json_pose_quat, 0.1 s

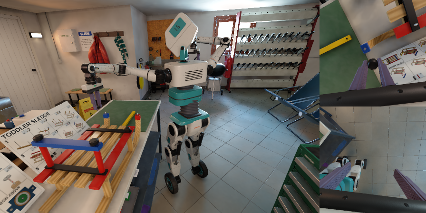R 321 -300 366, 0 0 -100, 0 -100 0, 128. L 60 718 220, 0 -1 -100, -59 80 -1, 29. Base. Camera -947 746 602, 82 -41 -40, -46 -89 -4
{"right": {"position": [0.321, -0.300, 0.366], "rotation": [0.001, -1.000, 0.000, 0.000], "gripper": 0.128}, "left": {"position": [0.060, 0.718, 0.220], "rotation": [0.001, -0.313, 0.950, -0.004], "gripper": 0.029}, "base": [0.000, 0.000, 0.000]}

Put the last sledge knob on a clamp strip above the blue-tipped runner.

{"right": {"position": [0.321, -0.300, 0.367], "rotation": [0.000, -1.000, 0.000, 0.000]}, "left": {"position": [0.017, 0.739, 0.220], "rotation": [0.000, -0.431, 0.903, 0.000], "gripper": 0.000}}
